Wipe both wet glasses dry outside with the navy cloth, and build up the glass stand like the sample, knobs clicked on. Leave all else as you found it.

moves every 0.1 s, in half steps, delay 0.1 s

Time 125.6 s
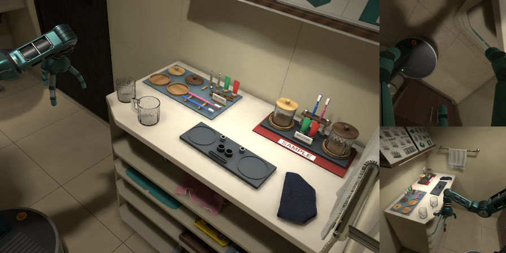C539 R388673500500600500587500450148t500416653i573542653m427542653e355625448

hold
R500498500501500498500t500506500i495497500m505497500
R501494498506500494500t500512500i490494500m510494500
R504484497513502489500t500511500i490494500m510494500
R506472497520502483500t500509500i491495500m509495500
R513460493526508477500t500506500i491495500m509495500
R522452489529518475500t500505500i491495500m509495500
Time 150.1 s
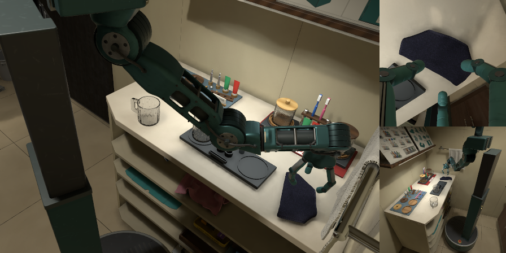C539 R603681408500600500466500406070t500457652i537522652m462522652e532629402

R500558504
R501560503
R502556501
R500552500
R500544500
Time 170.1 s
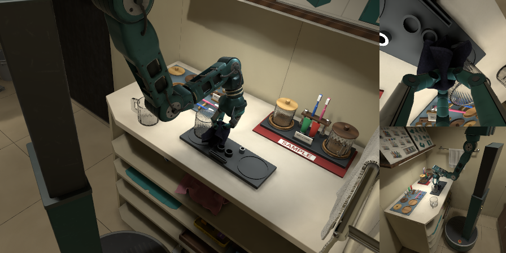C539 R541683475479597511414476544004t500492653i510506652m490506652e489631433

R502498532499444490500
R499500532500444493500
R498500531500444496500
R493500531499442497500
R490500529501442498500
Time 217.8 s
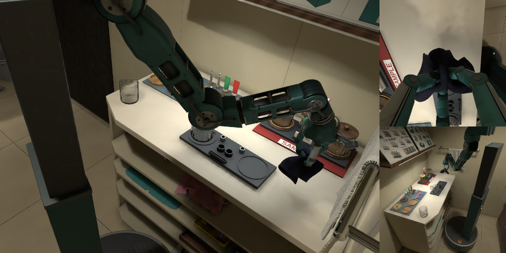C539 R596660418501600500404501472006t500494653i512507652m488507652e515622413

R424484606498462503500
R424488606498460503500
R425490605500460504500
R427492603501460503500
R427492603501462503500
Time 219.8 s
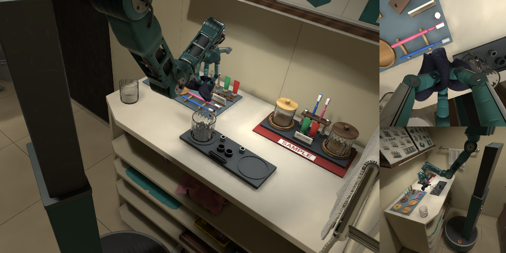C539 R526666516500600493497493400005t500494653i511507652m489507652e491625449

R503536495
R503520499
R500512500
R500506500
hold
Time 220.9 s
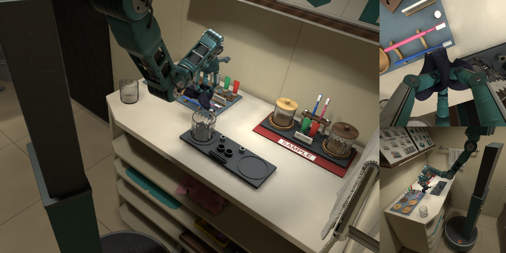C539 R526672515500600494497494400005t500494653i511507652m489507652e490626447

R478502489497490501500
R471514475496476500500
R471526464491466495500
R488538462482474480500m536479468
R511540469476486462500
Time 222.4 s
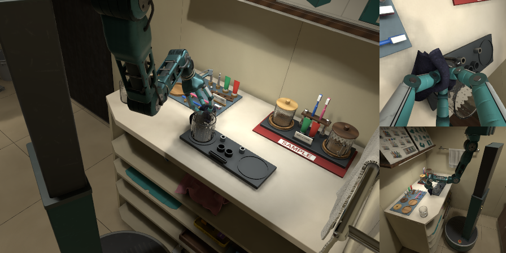C539 R528683496551579467499462407005t500494653i511507652m489507652e475633436

R479498497505478522500
R476498493509480536500
R476498493509484547500
R476498490506486552500
R476496490502482550500
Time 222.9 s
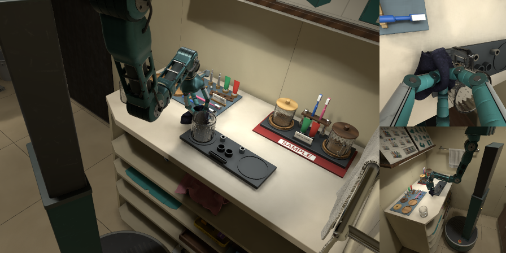C539 R521683495532593480522472407005t500494653i511507652m489507652e476634432

R474498485497474545500
R474500482492462525500
R473500479490450508500
R472500476489446498500
R476500474488444493500
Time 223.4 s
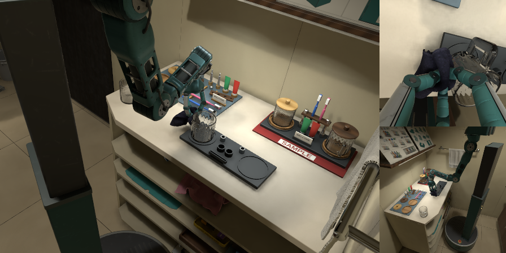C539 R514683490516597481561475424005t500494653i511506652m489507652e480633433

R480502474488444488500
R484500472489446487500
R488500469489446487500
R491500469490446485500
R492502467493444484500
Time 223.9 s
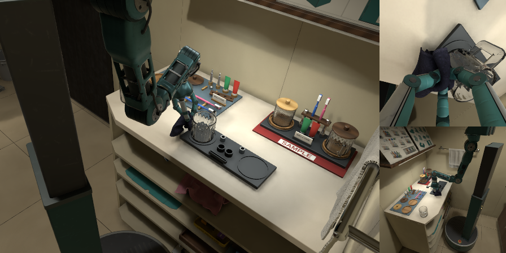C539 R510683482536592485585461465005t500493653i511506652m489506652e474635427

R495502466495444485500
R499500467498444485500
R503500467498446485500
R506500466499446486500
R511500467500444488500
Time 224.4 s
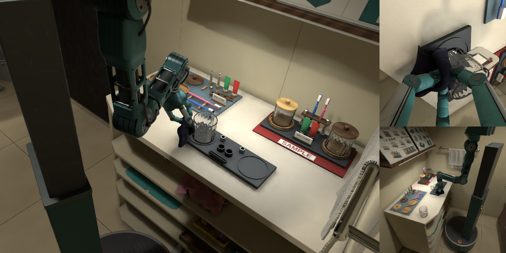C539 R510683474551586505585449509005t500493653i511506652m489506652e468637414

R515500467502444489500
R519500469503444490500
R521502473502442492500
R524500475501442494500
R527500479502442497500
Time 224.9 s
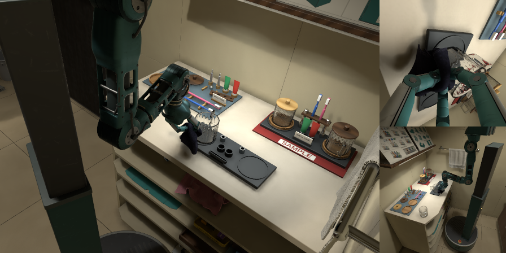C539 R515683467547582533567442547005t500493653i511506652m489506652e461636404

R528500480501442498500
R531500484498442499500
R532500486498442499500
R534500490497442501500
R535500493495442501500
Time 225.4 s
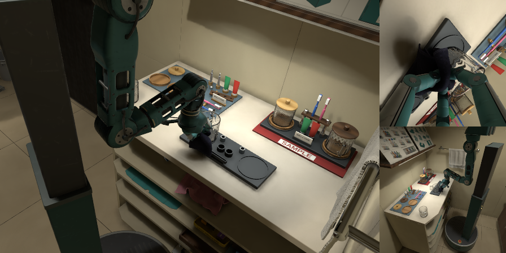C539 R522683463525582552535442574005t500493653i511506652m489506652e461636408

R534500497492442502500
R534500502490444501500
R534500506488444500500
R534500509487444499500
R532500512487444499500
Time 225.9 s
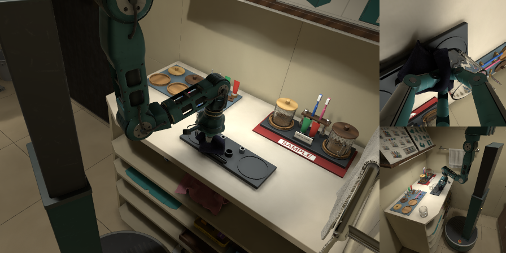C539 R530683463500586551499449586005t500493653i511506652m489506652e472636415

R530498516485444498500i466480469
R528498519484444495500
R527500521485444493500
R524500522486444492500
R522498525486444489500
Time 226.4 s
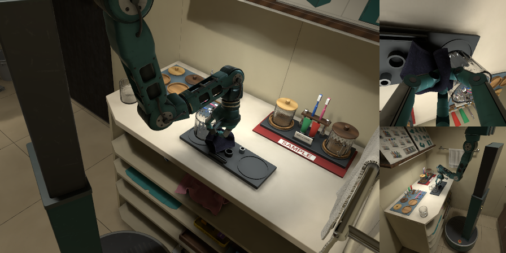C539 R538683467479593532450462578004t500493653i511506652m489506652e487633426

R519498527487446487500
R515500530488446488500
R512500531495446485500
R510500530503448483500
R506500525514454485500
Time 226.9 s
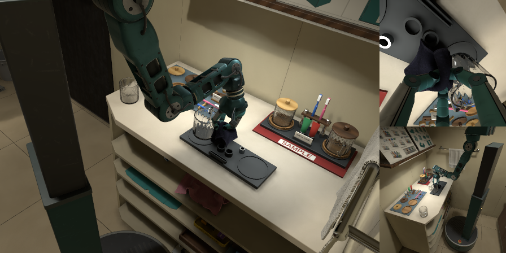C539 R542683474480597515415475547004t500493653i510506652m489506652e489632431

R505500519520464491500t500533476
R501498510515480495500
hold
R499500502
hold
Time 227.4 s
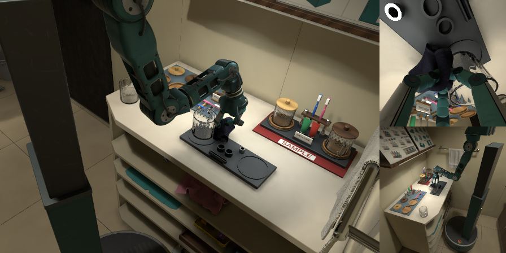C539 R542683477482596520407476529004t500493653i510506652m489506652e486633429

hold
R500500500
R500500500502498501500
hold
R499500502504494500500
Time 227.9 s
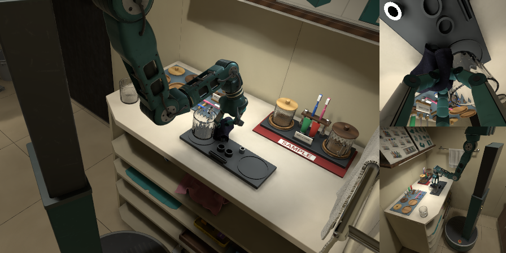C539 R543683477481596521407476529004t500493653i510506652m489506652e487633429

R500500507512486500500
R502500513521476503500
R500502519531466507500
R499502521534462509500
R498502522532460512500
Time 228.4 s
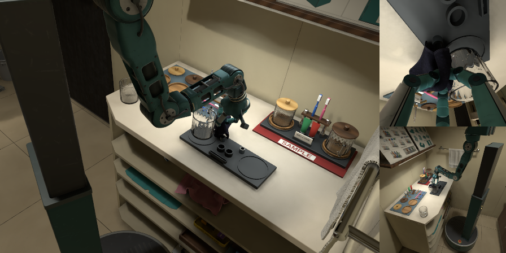C539 R542683481471589534405469502004t500493653i510506652m489506652e487633426

R498500522528460512500
R496500523523460512500
R495500520515464509500
R494500517509472505500
R496500511505480503500
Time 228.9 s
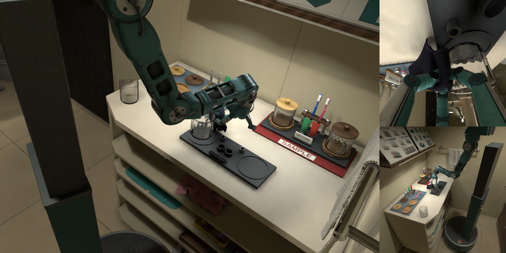C539 R541683487452580536414463466004t500493653i510506652m489506652e496630428

hold
hold
R498498499
hold
hold
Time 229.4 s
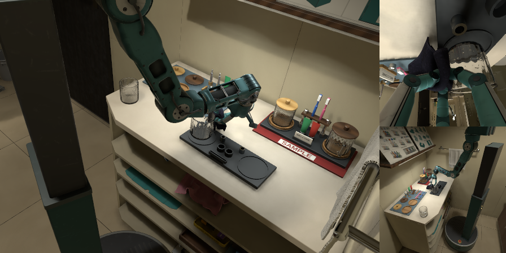C539 R541683487450579535415463462004t500493653i510506652m489506652e497630429

hold
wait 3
R498508499
R498518499
R497530498
R498536499
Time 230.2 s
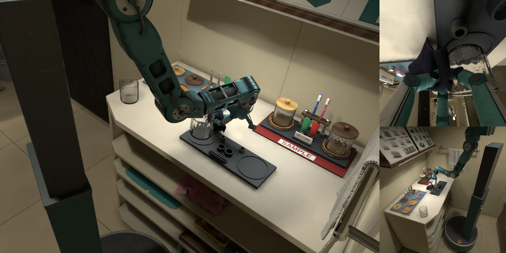C539 R540686487449579535415463462004t500493653i510506652m489506652e497630429

R497542498
R497540498
R499520495498504499500
R501498491495510497500
R503492483484520488500
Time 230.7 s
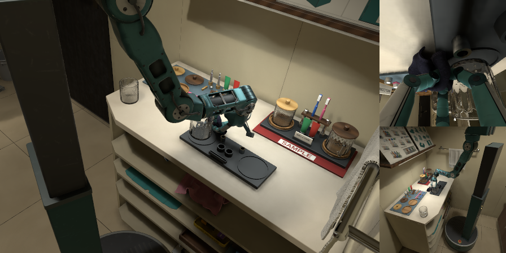C539 R540693486451580535414463465004t500493653i510506652m489506652e496630428

R503494476473524479500
R502496473462520475500
R501498475455516473500
R499498474453516474500
R497500470455522478500
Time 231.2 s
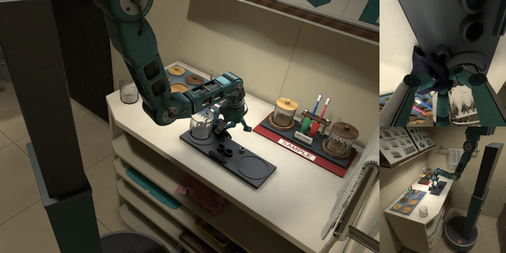C539 R541692479475596513403476492004t500493653i510506652m490506652e487633429

R495500469469536489500
R494500468486548496500
R491502464495554501500
R487502467499556506500
R485502470500558507500
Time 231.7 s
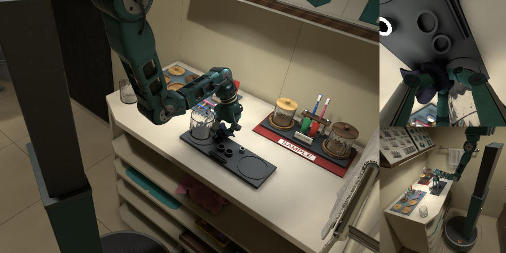C539 R539692471482598508408480535004t500493653i510506652m490506652e485633428

R483502474502558508500
R480502479504556509500
R475502480508554510500
R474500482508556510500
R473500484511556509500
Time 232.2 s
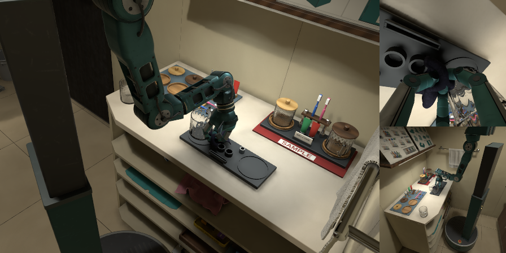C539 R533692465482596522439471574004t500493653i510506652m490506652e482635424

R473500486511556509500
R471500490512556507500
R469500493513556505500
R467502497511556504500
R468502499512556503500
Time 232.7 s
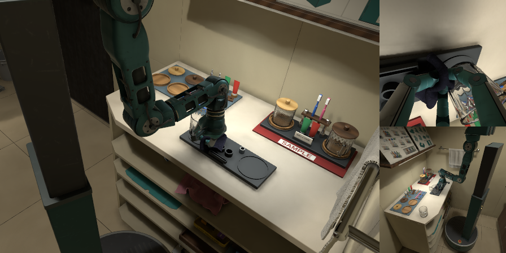C539 R526692463493592540483460590004t500493653i510506652m490506652e474636418

R468500502511554502500
R468500506509556501500
R469500509509556501500
R471502513508556498500
R472500516507556497500
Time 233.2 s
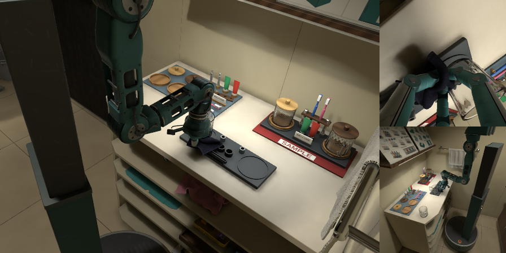C539 R518692465515588545527452584004t500493653i510506652m490506652e465637411

R473500521505558499500
R477500523503558499500
R480500525502558501500
R481500528502558501500
R484500530501558503500
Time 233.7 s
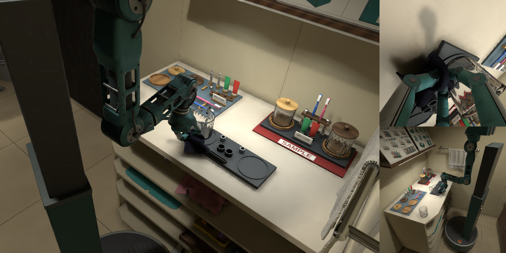C539 R513692471537587533564450558004t500492653i510506651m490506652e464636409

R486502531498556503500
R492500533497556505500
R495500532499558506500
R499500532499558509500
R501500533498556511500
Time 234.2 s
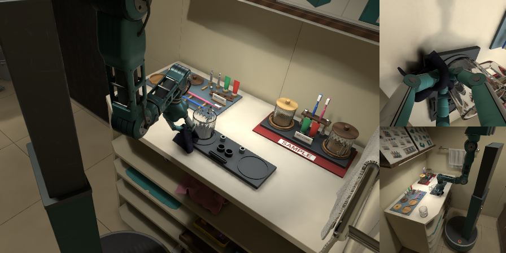C539 R510692479544589510587455520004t500492653i510506651m490506652e470636418

R505500534498556511500
R508500533500556512500
R512500531502556513500
R514500527503556514500
R518500525506556513500
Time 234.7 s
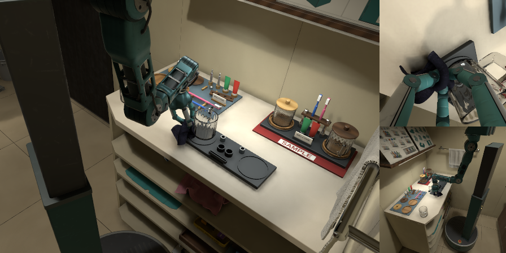C539 R512693486534593490590464474004t500492653i510506651m490506652e477634430

R521500524507556511500
R523498523511556509500
R524498522514554504500
R523500516519550492500
R522502513520548482500
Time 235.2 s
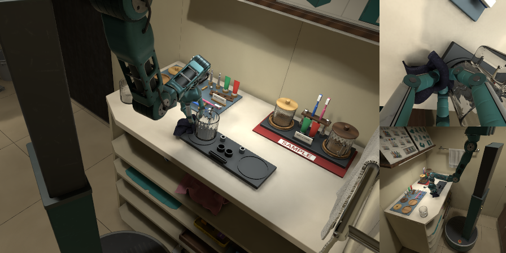C539 R517692492522596485571474435004t500492653i510506651m490506652e481633433

R520502510518546471500
R521500508513544463500
R521502508508542460500
R524504507502542462500
R525502506497544466500
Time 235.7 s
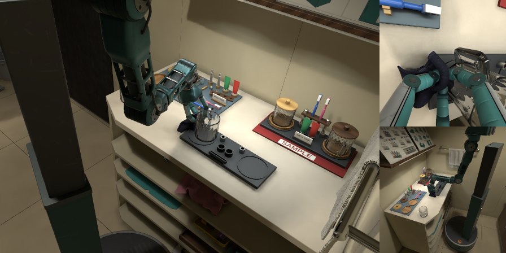C539 R523693494545587481526467409004t500492653i510506651m490506652e475635429

R526502504494546471500
R522508502496538479500
R519514500497528489500
R511516497499516497500
R505516496
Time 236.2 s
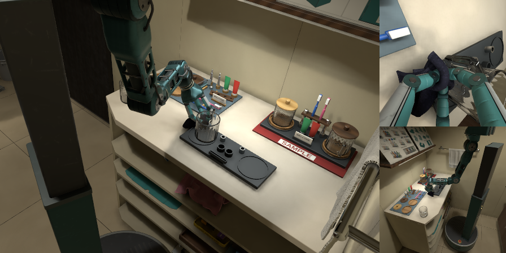C539 R528694495550579464494462408004t500492653i510506651m490506652e476632438

R501514494500502500500
hold
hold
hold
hold
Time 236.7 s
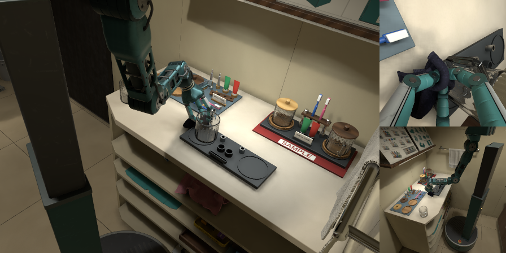C539 R529695495550579464493463407004t500492653i510506651m490506652e476632438

hold
hold
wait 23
R500504496
R500496496
R500484496
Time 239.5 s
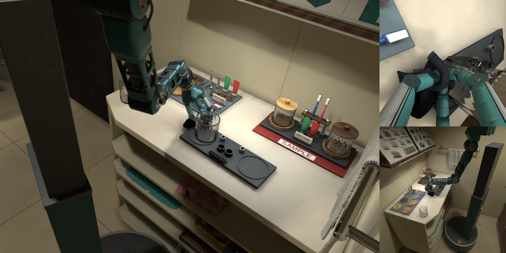C539 R529694495550579464493463407004t500492653i510506651m490506652e476632438

R499474497499498502500
R491472499501488505500
R482476499503478514500
R477486496507478527500
R475494494509482543500
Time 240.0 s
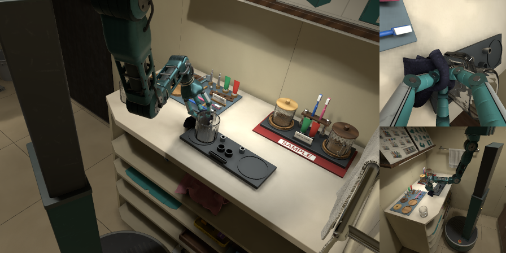C539 R525689495545585472508465407004t500492653i510506651m490506652e476634433

R475498494509484552500
R476498493508486554500
R476498490504480547500
R474498485502468536500
R474500482496456519500
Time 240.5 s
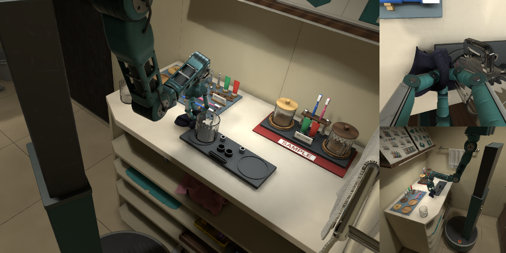C539 R518688493511598482537479410004t500492653i510506651m490506652e481633432

R473500479492450505500
R476500478492446498500
R478500478491446495500
R482502475491446492500
R484502472490446489500
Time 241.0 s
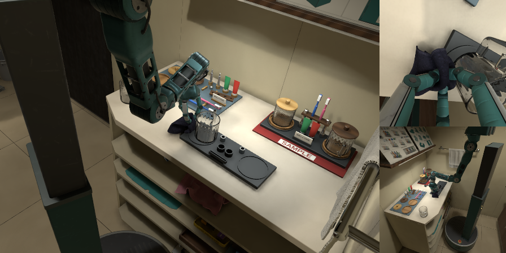C539 R512688487521596483574473438004t500492653i510506651m490506652e478634430

R488500469491446488500
R490500470491446488500
R492500470494446487500
R495502469497446486500
R501500468497446486500
